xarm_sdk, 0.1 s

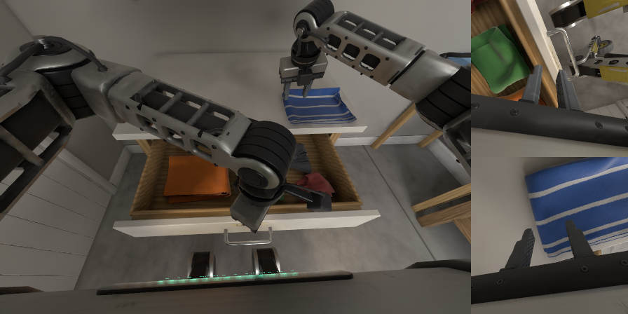R 580 -220 865, 20 -16 -97, -4 -99 15, 48. L 226 -59 823, 1 -8 -100, -80 60 -6, 22. Base. Head -3 54. Camera 113 -4 1186, 58 -3 -81, -5 -100 0
right.set_servo_cartesian([580.3, -220.1, 865.4, 170.9, -12.0, -0.3])
right.set_gripper_position(368)
left.set_servo_cartesian([225.9, -59.2, 823.4, -176.8, -3.6, -127.0])
left.set_gripper_position(172)
base.move(0.0, 0.0, 0.0)
head.move(-2.9, 54.4)

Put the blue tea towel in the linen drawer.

left.set_servo_cartesian([215.3, -52.3, 821.1, -178.1, -3.2, -118.9])
base.move(0.1, 0.0, 0.0)
head.move(-3.0, 54.4)
